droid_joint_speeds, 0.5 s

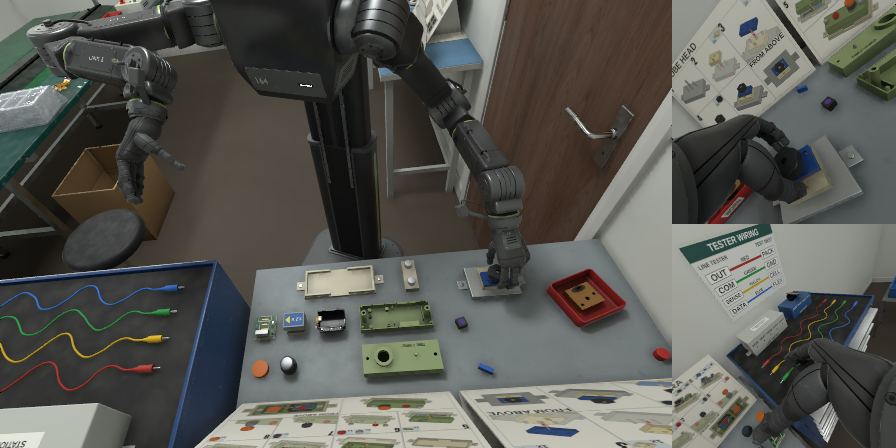R joints 96 50 -93 137 42 -75 160, 480 -64 1190, 39 71 -58, 75 -61 -24, 81, tips 13 -10 103, 18 89 104, 3 90 105, -11 90 102, -24 88 86. L joints -36 19 44 110 35 -55 3, 250 532 862, 0 -1 -100, -84 -55 0, 50, tips 13 -8 105, 20 -71 106, 5 -71 105, -8 -34 55, -18 -33 50. Torso joints 836. Base. Camera 745 453 1563, -55 -35 -76, -40 91 -13

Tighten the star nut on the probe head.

[0.00, 0.01, 0.00, 0.01, 0.01, 0.00, 0.00, 0.00, 0.000, 0.000, 0.000, 0.000, 0.000, 0.000, 0.000, 0.000, 0.000, 0.000, 0.000, 0.000, 0.000, 0.000, 0.000, -0.12, -0.09, -0.16, 0.22, -0.22, -0.02, 0.27, 0.37, 0.000, 0.000, 0.000, 0.000, 0.000, 0.000, 0.000, 0.000, 0.000, 0.000, 0.000, 0.000, 0.000, 0.000, 0.000, -0.002, 0.000, 0.000, 0.000]
